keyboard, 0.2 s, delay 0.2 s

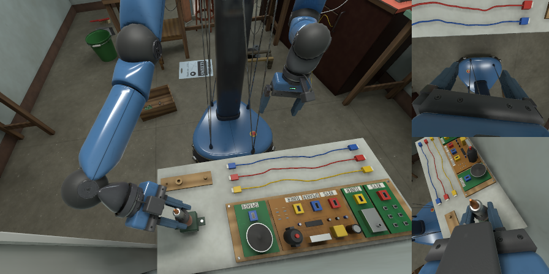R -92 489 71, 70 70 -13, -18 1 -98, 33. L 204 491 396, -10 99 -8, -99 -9 9, 94. Base. Camera 637, -6 85 52, 100 7 0

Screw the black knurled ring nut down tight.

R> f1 e14 x10
